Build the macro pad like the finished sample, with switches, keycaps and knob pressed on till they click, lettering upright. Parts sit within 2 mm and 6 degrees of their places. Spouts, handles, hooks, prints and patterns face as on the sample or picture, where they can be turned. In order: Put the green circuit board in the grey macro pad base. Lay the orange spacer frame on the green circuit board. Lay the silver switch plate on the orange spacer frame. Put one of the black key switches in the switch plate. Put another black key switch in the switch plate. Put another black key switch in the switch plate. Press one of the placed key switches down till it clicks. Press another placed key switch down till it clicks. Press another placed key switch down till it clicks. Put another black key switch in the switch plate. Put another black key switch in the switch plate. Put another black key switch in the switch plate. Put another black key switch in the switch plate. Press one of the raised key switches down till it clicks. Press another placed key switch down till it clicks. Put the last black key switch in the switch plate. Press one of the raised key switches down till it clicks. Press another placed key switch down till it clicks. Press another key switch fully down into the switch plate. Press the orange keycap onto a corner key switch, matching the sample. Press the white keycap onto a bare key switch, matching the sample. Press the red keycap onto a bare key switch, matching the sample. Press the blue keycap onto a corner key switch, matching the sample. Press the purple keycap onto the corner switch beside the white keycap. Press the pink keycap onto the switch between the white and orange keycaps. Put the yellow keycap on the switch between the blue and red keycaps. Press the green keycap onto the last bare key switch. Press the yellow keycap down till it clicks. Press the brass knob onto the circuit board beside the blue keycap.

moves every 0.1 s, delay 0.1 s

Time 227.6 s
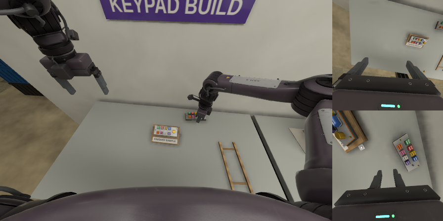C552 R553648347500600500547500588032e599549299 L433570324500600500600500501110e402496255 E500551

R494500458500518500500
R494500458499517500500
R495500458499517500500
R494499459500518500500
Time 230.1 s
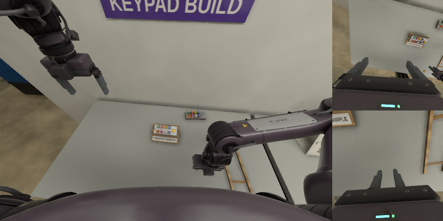C552 R545649278500600500600500493032e614556285 L434571324500600499600500501110e403496252 E500551

B449485499
B452486499
R500501503 B461489500
B475493500
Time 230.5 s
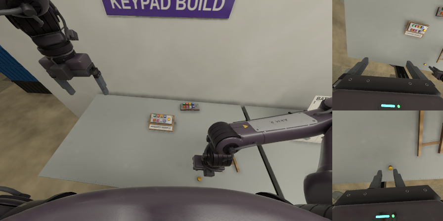C551 R544649280500600501600500493032e612556291 L433569325500600500600500501110e401496257 E500551

R498501506499501500500 B491497500
hold
hold
hold
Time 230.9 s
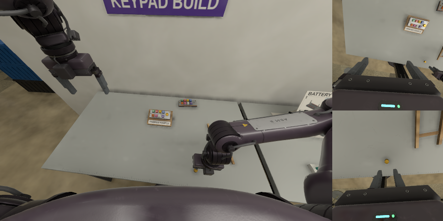C552 R544649280500600500600500492032e613556289 L433570326500600500600500501110e402496258 E500551

hold
hold
hold
hold
